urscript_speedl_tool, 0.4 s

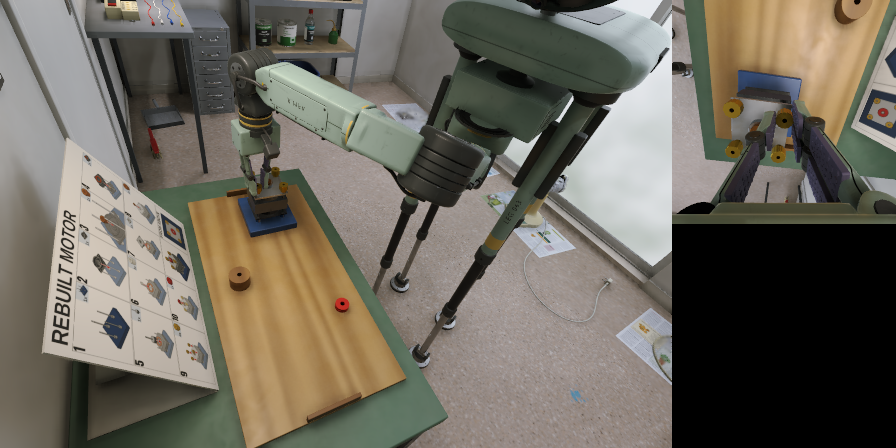R -109 497 621, 0 100 0, -84 0 -54, 19. Base. Camera 646, 10 69 71, 99 -14 0

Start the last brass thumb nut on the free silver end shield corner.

speedl(in_tool([0.000, 0.000, 0.013, 0.00, 0.00, 0.00]), a=5)
rq_move(228)
set_base([0.000, 0.000, 0.000])
